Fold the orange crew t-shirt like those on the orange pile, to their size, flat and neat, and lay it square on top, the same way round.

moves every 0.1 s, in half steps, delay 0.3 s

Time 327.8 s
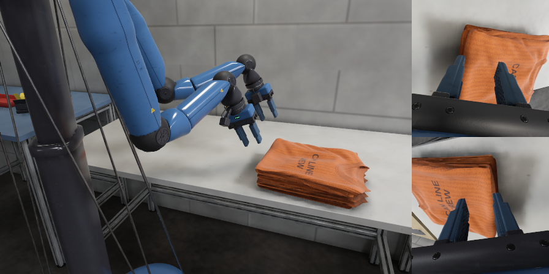C523 R537603476541591503416537539052e461565414 L561597526542591497581461456052e460563511

R494502443506496508507 L501468486512502498507
R495502444505496506500 L501468486512500498500
R493502445507498505507 L501468486510500497507
R493502445508498506500 L500468487509500498500
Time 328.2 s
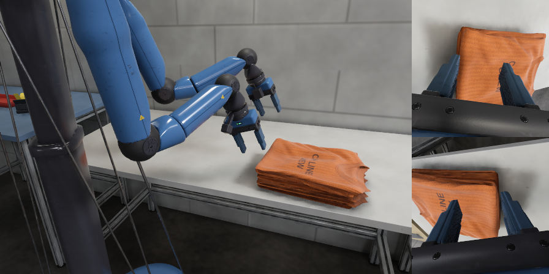C523 R536604464536593509413531538065e456567405 L561590523544590505579464451066e461563509

R493502448506496508507 L497468487509500498506
R495502447505496506500 L498466488510500497500
R495502447505496506507 L497468487510500497507
R498502447507498505500 L497468487509500495500
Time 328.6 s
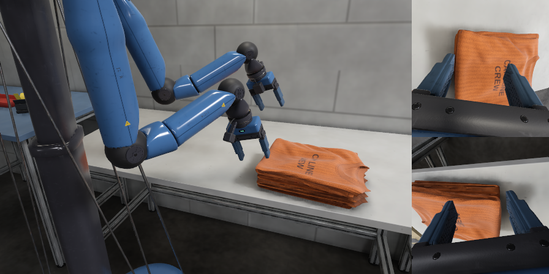C523 R534604452531594515410524537079e450568400 L561583520545588512579467448080e462562507

R502504449505498503507 L496468485509500495507
R503504448504498502500 L494466487507498496500
R508506447504496502500 L494466487507498496500
R510508447505496503500 L494466487507498496500
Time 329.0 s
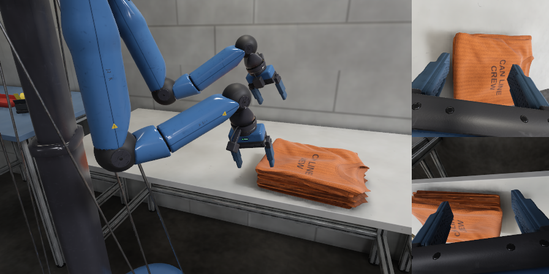C523 R534605440527594521408518536093e446568398 L561575517548586518577468445093e462562505

R513508447505498503500 L494466487506498495500
R516508447503498503500 L491466486508496494500
R516508447503498503500 L488468486508496494500
R519508448505498503500 L490468488506498495500
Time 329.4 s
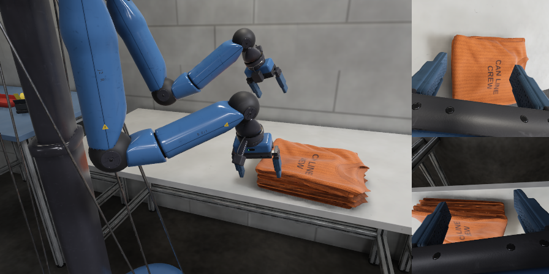C523 R535606428524594525407515534094e445568398 L559568514551583524577469445094e462562503

R520510449505496503500 L490466488506496495500
R523510449504498502500 L488466486506496495500
R524512448504498502500 L487468487503496495500
R526512447504498505500 L485468489503496495500
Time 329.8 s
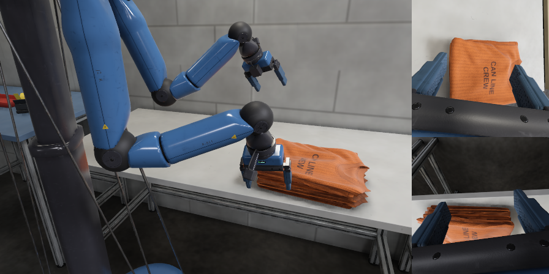C523 R540608416521593530406511532094e449568399 L557560511554579530577468445094e462562501

R526512450504498505500 L485468489505496493500
R527512454504496502500 L484468487505496493500
R525510458504496502500 L483470489503494495500
R522508464 L483470489503494495500
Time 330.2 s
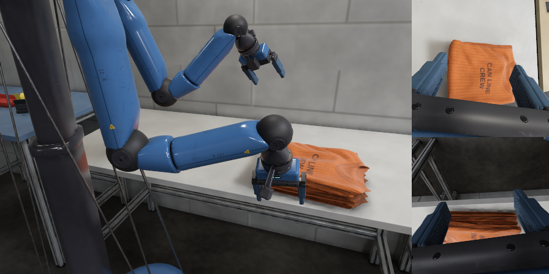C523 R545611405518592533405508531094e457567397 L554553508556575534577466446094e462562499

R517508470501500502500 L482472491502496493500
R514506476503500503500 L485478492500496494500
R510504481 L489484496
R505502491500500500500 L495492497
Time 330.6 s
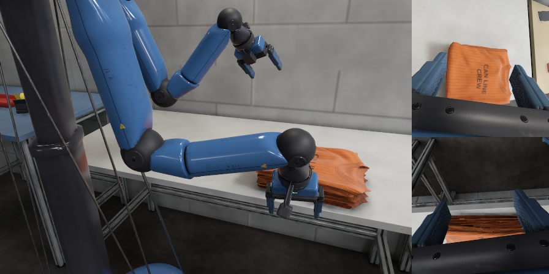C523 R551613396516592536404505529094e465566394 L550546505558572538578464448094e462562497

R503500497 L499496498502500499500
hold
hold
hold
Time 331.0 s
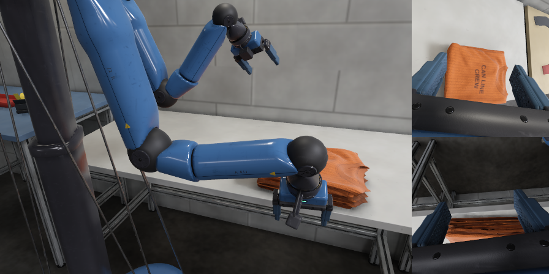C523 R552614393515591538404504529094e467565393 L548543504559570539578463449094e462562496

hold
hold
hold
hold
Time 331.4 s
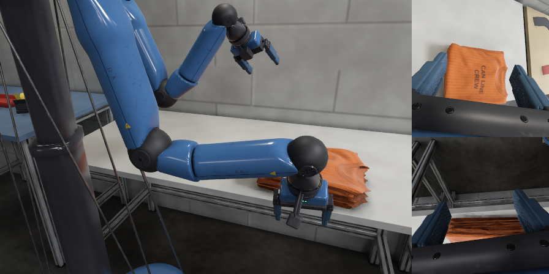C523 R553614392515591537404504529094e467565393 L548543504559570540578463449094e462562496

hold
hold
hold
hold
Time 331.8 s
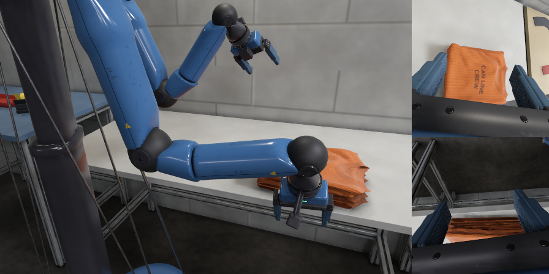C523 R553614392515591537404504529094e467565393 L548543504559570540578463449094e462562496

done
